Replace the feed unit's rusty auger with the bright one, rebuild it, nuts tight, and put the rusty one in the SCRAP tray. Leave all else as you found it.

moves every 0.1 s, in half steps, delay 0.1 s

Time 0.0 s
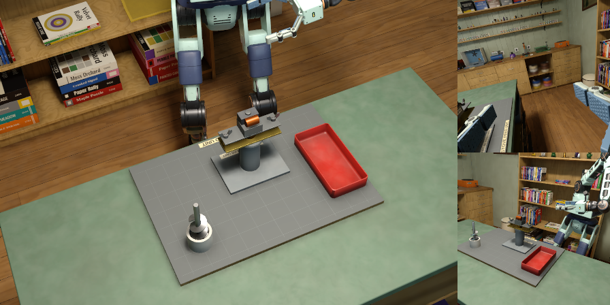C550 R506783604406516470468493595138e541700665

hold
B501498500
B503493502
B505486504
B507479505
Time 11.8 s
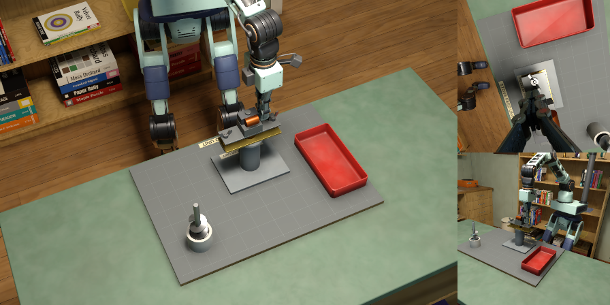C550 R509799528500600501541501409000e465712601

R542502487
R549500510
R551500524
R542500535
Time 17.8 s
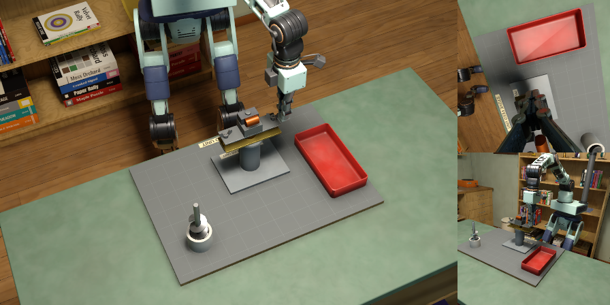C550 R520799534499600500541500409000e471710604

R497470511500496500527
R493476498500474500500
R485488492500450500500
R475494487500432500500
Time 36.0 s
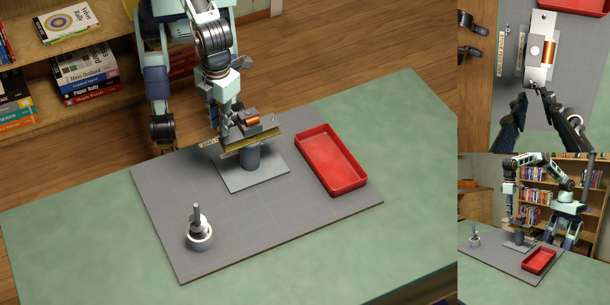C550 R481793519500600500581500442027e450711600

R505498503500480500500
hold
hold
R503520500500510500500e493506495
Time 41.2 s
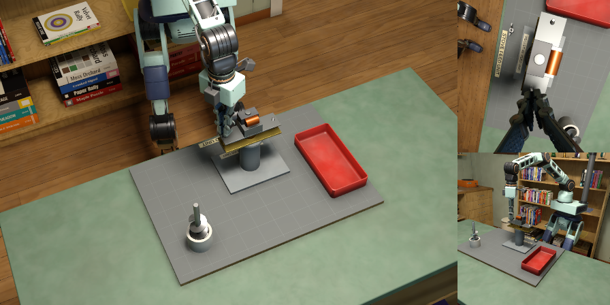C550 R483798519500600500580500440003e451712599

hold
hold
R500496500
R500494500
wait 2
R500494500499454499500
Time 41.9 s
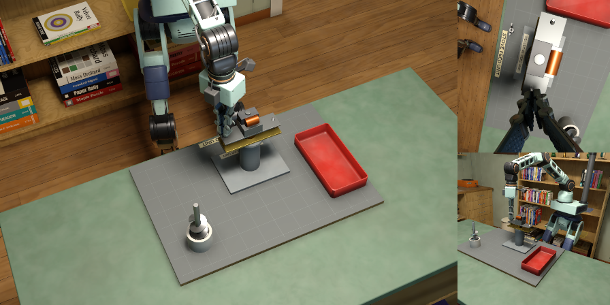C550 R483797519500600500580500440003e451712599

R500498500500418500500e480508496
R500502500500440500500
R500502500500480500500
hold
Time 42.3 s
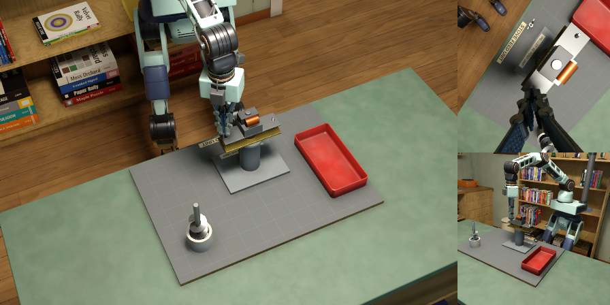C550 R483797519500600500597500477003e448713599

R500500500500500500500
R500500500
R500496500
R500480500
R498464504500504500500
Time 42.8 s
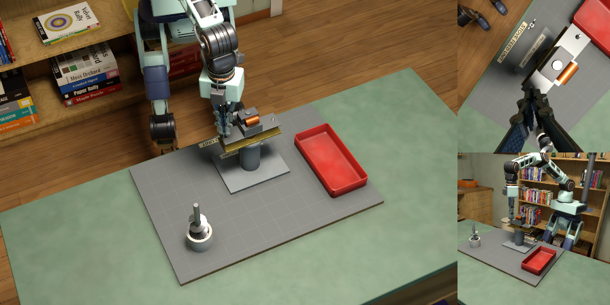C550 R483796519500600500597500477003e449712599

R490466522500524500500
R481480541500544500500
R476496551500558500500
R474506555503564500500
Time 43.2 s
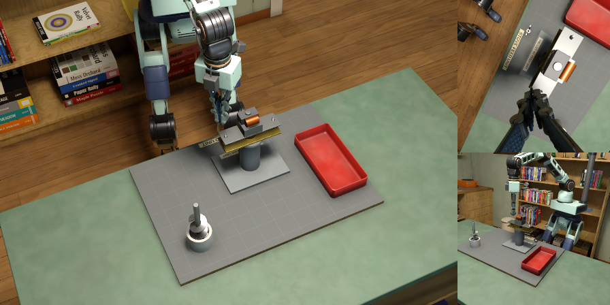C550 R479791527500600499586499450003e446702606

R473510557503564500500
R473514557501562499500
R474534552501558499500e490470533
R478560547503552500500e493486517
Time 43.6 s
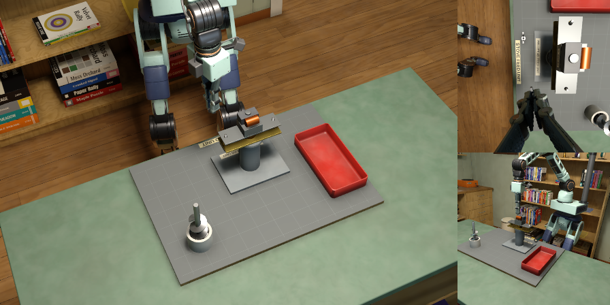C550 R473797540501600500550499414003e444693615

R487586528501534501500e499508493
R497600511500514500500
R500610503500504500500
R500608500
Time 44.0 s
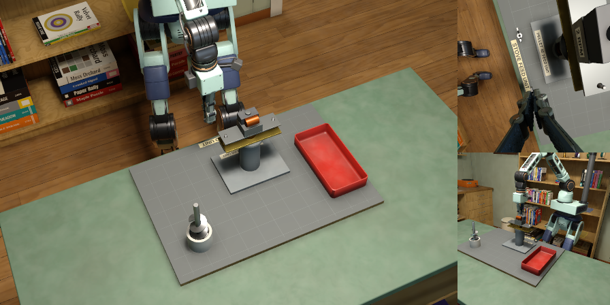C550 R472816543500600500540500408003e444698610

R500600500
R500590500
R499566501e500534473
R499542501500500500521e497524484
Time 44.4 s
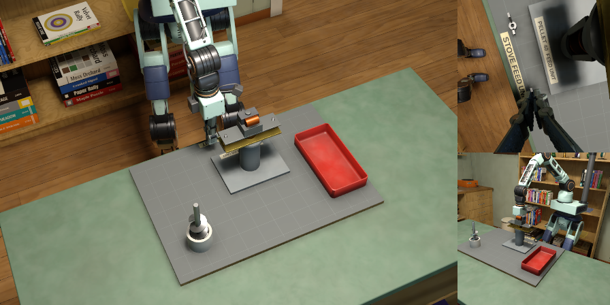C550 R472836543500600500540500408003e446707602

R500518500
hold
hold
hold
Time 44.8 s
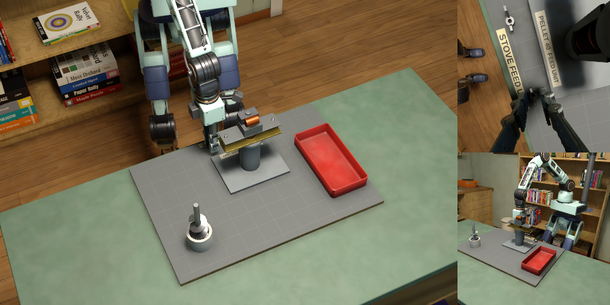C550 R472838543500600500540500409027e446709601

R500500500
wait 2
R500472500
R501440501497504497500
R505422503489522485500
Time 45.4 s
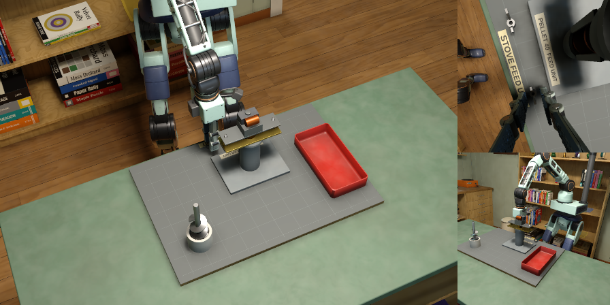C550 R472830543502600498537497407027e445705604

R511420506482542473500
R512418508481552466500
R514416509482554462500
R517420507487552458500e445452571
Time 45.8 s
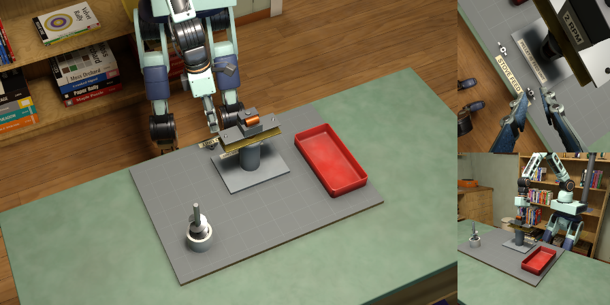C550 R475812545523595479497479402027e437690620

R517422504488552457540e444462566
R521428497490554458540
R529436493488554460540
R535446488486556464540
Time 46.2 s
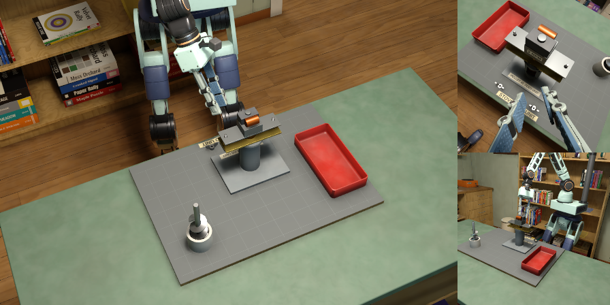C550 R480799544537584460457478412044e429683633

R533452483486556467536
R538454482486556464500
R536458481487554461500
R537462475485550460500e464520484
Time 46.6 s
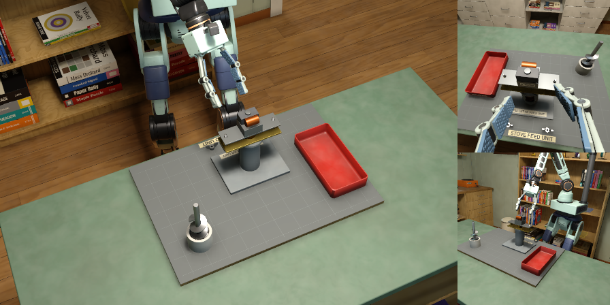C550 R488789541536569437420487441080e426681638

R537468472487542461500e464530465
R531490469491526475500e476534455
R520510469496510490500e488532454
R511514479e496520471
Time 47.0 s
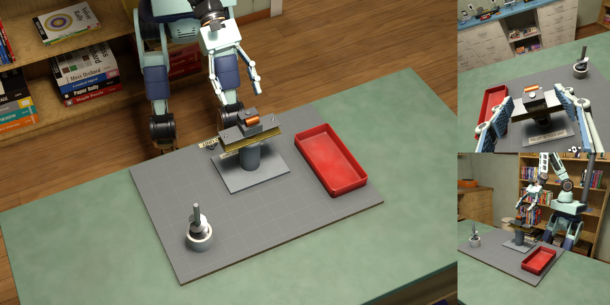C550 R495786534533558425408500460080e422687629

Re496506490
hold
hold
R505520490
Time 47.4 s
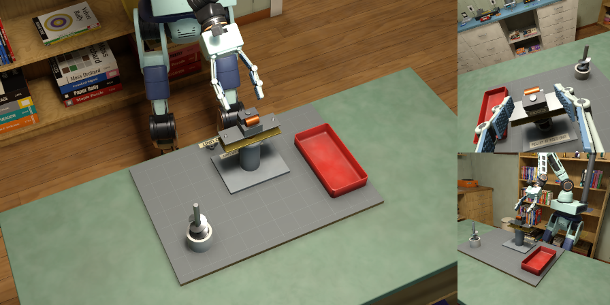C550 R495787533533557425409500460080e421688628

R511540482
R514550477500498500500
R514548480
R511542482
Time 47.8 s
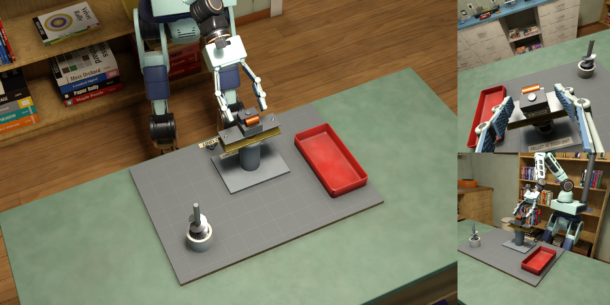C550 R498797529534557425409500459080e420697618

R509534486
R503518492
R501506499
hold
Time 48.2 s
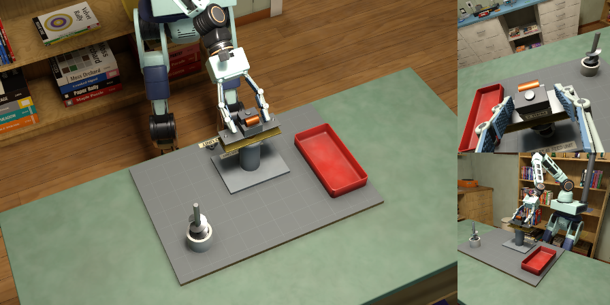C550 R499801527534557425409500459080e420702613

R500500500500500500460
R500500500500500500460
R500500500500500500460
R500500500500500500460
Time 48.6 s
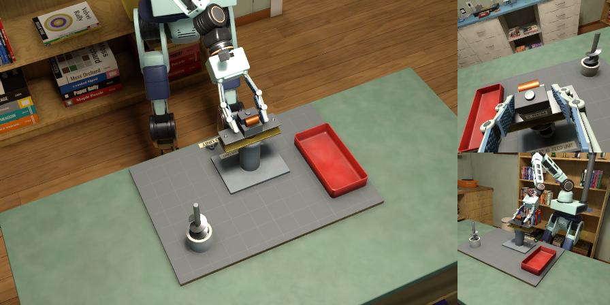C550 R499801527534557425409500459052e420702613

R500500500500500500460
R500500500500500500490
R500500500500500500490
R500500500500500500490
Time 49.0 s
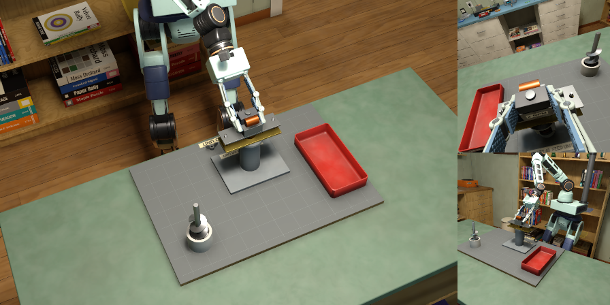C550 R499801527534557425409500459051e420702613

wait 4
R500474500
R500448500
R500428500
R496424498
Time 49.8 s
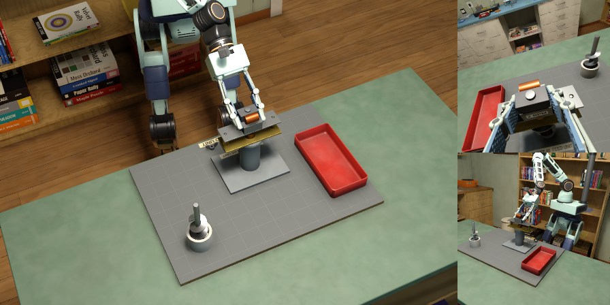C550 R499794527534558426409500459051e422694620

R470436481
R443452463
R419476449
R410492444
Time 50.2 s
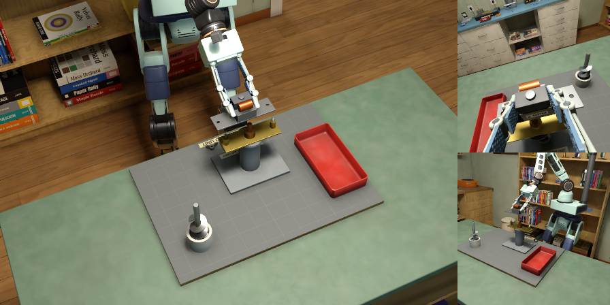C550 R491782522534558426409500458051e421689627

R405498442
R405496442
R405496442497502500500
R407504444
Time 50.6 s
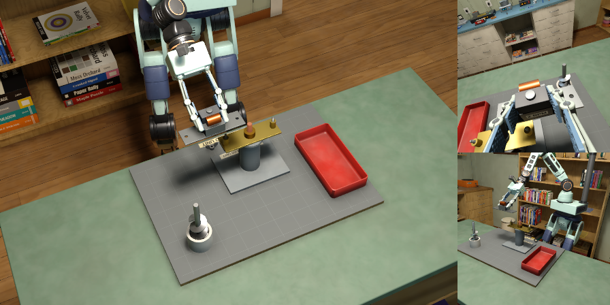C550 R468782507534558426409500459051e411695626

R419528452
R437556463
R466584480
R486602494
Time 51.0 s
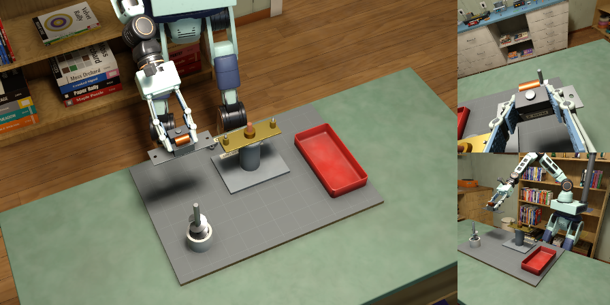C550 R454794499534557425409500459051e401708620

R500608500
R503606503e466592468
R501606504e473590473
R503606506e476596476
